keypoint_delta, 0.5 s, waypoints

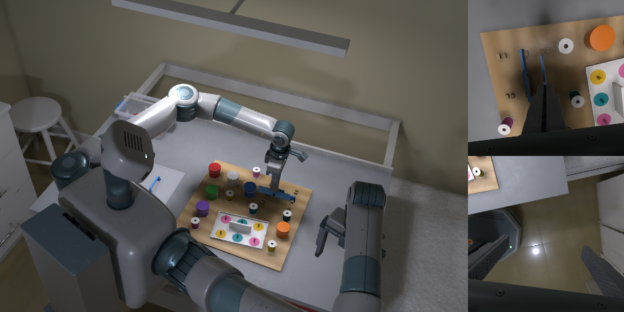R 322 1069 727, 0 100 0, 77 0 -64, 128. L 205 1330 1234, 1 100 0, -34 0 -94, 3. Base. Camera 1431, 3 69 72, 100 -4 0

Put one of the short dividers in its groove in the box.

R499500500501500501501499501 L368445616510500503490500497 B500500500
